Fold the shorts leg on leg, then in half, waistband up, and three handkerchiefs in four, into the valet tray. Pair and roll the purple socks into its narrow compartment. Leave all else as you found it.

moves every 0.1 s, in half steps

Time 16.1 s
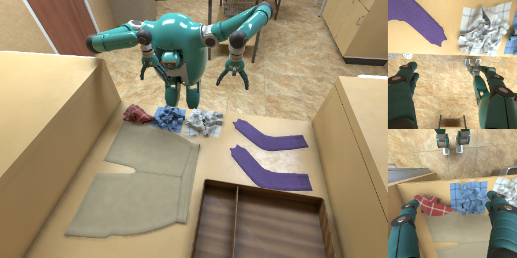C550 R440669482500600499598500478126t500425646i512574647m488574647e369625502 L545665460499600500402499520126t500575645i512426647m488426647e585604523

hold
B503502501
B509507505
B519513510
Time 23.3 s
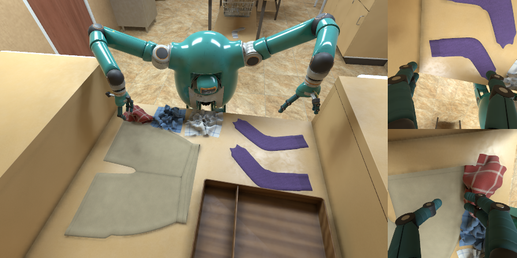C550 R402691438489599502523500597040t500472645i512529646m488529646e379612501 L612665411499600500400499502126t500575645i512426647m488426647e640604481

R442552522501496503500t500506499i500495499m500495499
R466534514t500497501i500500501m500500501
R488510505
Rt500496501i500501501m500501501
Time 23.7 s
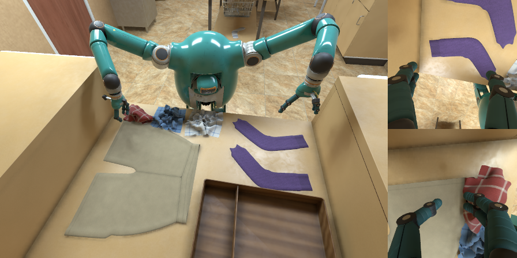C550 R396697441488599502521500598041t500471646i512529647m488529647e380610504 L612665411499600500400499502126t500575645i512426647m488426647e640604480

hold
R500500500
hold
L502500501500498500500
L504502502499494502500
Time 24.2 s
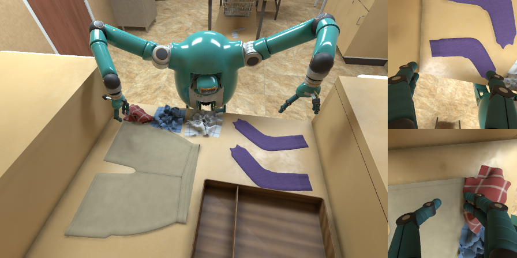C550 R396697441488599502521500598042t500470646i512529647m488529647e380610504 L612665411499600500400499501126t500575645i512426647m488426647e640604481

L506504501498492504500
L508504502498490504500e507508508
L508506502498488504500e508508511
L507506504497486505500e511514510
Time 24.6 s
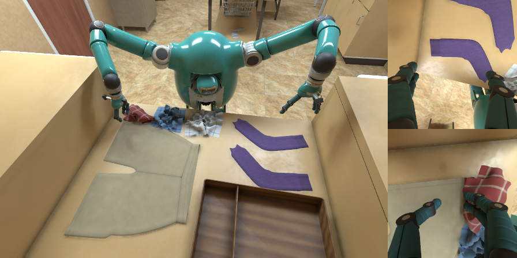C550 R396697441488599503521500598042t500470646i512529647m488529647e380610504 L614666412496600499400496493126t500575645i512426647m488426647e642607482

L507510504499484506500e513520509
L504512500498482508500e514524507
L503516499498480508500e515528505
L498516499500480509500e516530504
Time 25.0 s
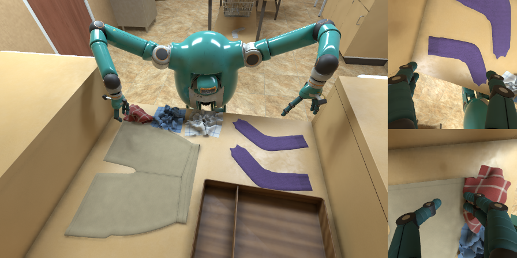C550 R396697441488599503521500598042t500470646i512529647m488529647e380610504 L614669412491599496403490479126t500575645i512426647m488426647e645612484

L492518498501482512500e514532498
L487522495501482512500e514536494
L481524493501482512500e514538489
L474526489503482513500e512540481
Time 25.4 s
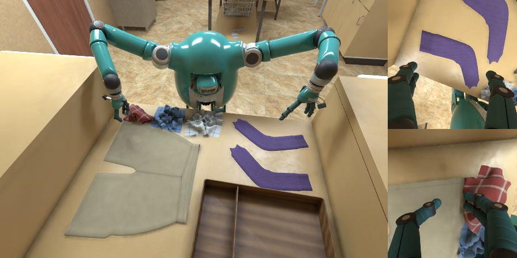C550 R396697441488599503521500598042t500470646i512529647m488529647e380610504 L611673411484599496407483468126t500575645i512426647m488426647e648620483

L466522487504484511500e508538475
L457524487506486510500e505536469
L451522486506488510500e500530464
L445520485506490510500e498528461
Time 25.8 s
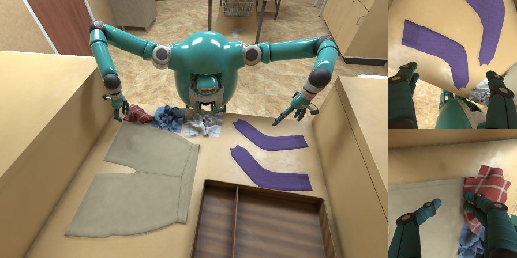C550 R396697441488599503521500598042t500470646i512529647m488529647e380610504 L601678408476597498413477456126t500575645i512426647m488426647e649627476

L440518485505492507500e495526457
L436516485506492505500e490522453
L433512486505494503500e484514447
L431510490506496501500e481510445
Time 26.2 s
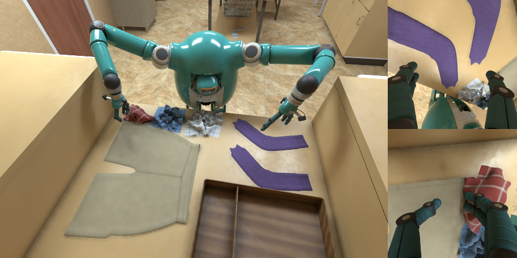C550 R396697441488599502521500598042t500470646i512529647m488529647e380610504 L587682405473596501416477451126t500575645i512426647m488426647e647632466

L432504492505498498500e478502446
L436504494504498496500e473494446
L439500496504498493500e473488451
L443496498502498492500e467484450
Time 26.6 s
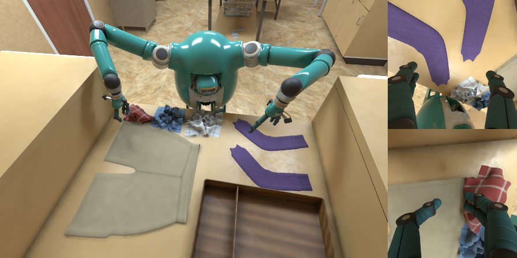C550 R396697441488599503521500598042t500470646i512529647m488529647e380610504 L575682404476597504416481449126t500575645i512426647m488426647e642631454

L446500500503498490500e469480455
L453496501501498489500e467474459
L458496503499500488500e467472463
L462496503497498487500e467472468
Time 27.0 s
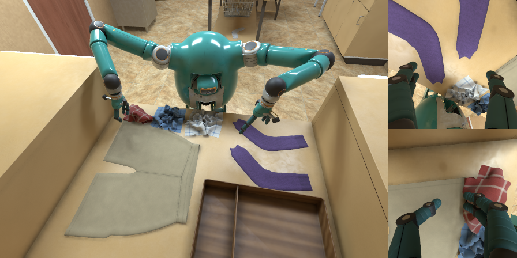C550 R396697441488599503521500598042t500470646i512529647m488529647e380610504 L564682404486599505415490448126t500575645i512426647m488426647e635626445

L470492503497498487500e469470473
L476494503497498487500e470472476
L480498503496498489500e473472482
L484494501496498491500e480476487
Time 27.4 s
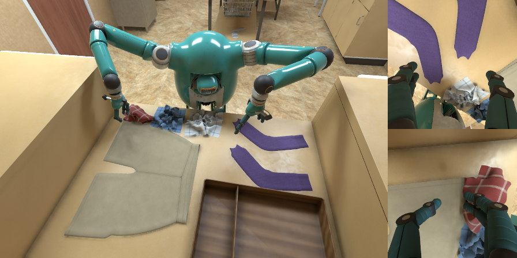C550 R396697441488599502521500598042t500470646i512529647m488529647e380610504 L559680405494600502415496447126t500575645i512426647m488426647e628620440

L488494501497498492500e482476491
L490498502499498493500e483484489
L493494501498498495500e488486494
L496498500497500496500e491492495
